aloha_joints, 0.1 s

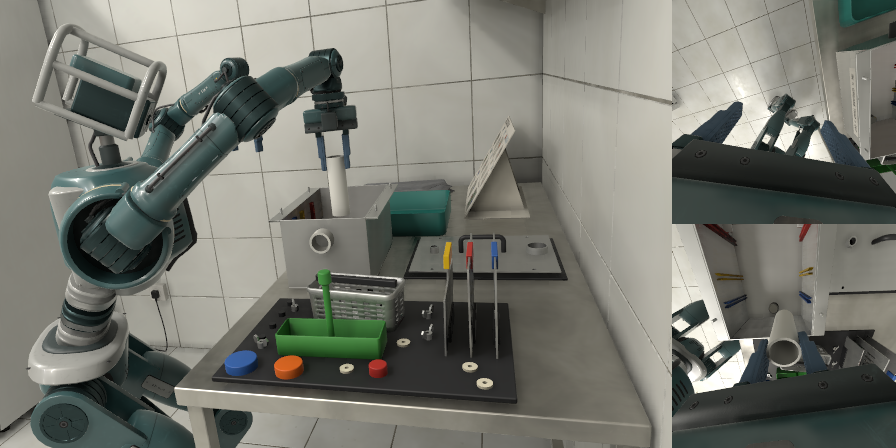R joints 129 10 -106 65 -53 100 -19, 486 -45 282, 0 -1 -100, 95 -32 1, 39. L joints 158 64 -119 106 -53 114 -108, 327 330 302, 0 0 -100, 49 -87 0, 110. Torso joints 263. Base. Camera 222 -1132 464, 22 94 -27, 96 -25 -10
[2.754, 1.110, -2.082, 1.842, -0.934, 1.990, -1.889, 1.00, 2.249, 0.182, -1.850, 1.134, -0.920, 1.744, -0.330, 0.36, 0.263, 0.000, 0.000, 0.000]

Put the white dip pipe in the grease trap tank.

[2.754, 1.111, -2.082, 1.842, -0.934, 1.990, -1.889, 1.00, 2.188, 0.228, -1.883, 1.279, -0.954, 1.611, -0.321, 0.00, 0.264, 0.000, 0.000, 0.000]
